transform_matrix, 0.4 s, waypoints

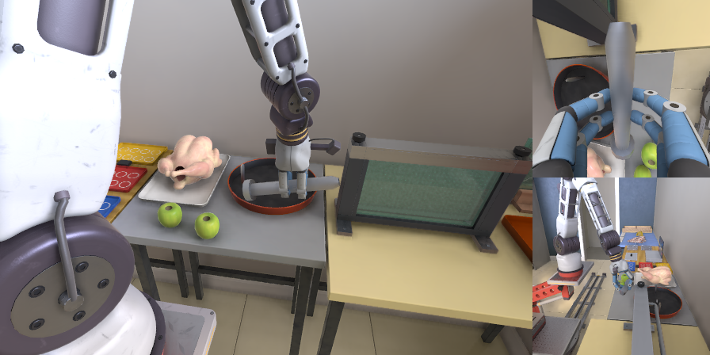R 679 -227 140, 31 -9 -95, -95 0 -31, 22, tips 19 -18 146, 18 20 146, -18 19 146, -18 -18 145. Base. Camera 116 -235 520, 83 11 -55, 15 -99 3
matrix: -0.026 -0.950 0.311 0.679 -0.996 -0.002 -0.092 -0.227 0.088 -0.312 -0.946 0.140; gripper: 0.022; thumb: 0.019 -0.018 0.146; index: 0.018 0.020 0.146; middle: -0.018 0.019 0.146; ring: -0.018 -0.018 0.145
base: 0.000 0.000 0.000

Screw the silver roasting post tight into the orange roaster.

matrix: 0.120 -0.858 0.500 0.726 -0.880 -0.325 -0.345 -0.213 0.459 -0.398 -0.794 0.163; gripper: 0.007; thumb: 0.018 0.014 0.128; index: 0.018 -0.027 0.116; middle: -0.018 -0.027 0.116; ring: -0.018 0.026 0.116
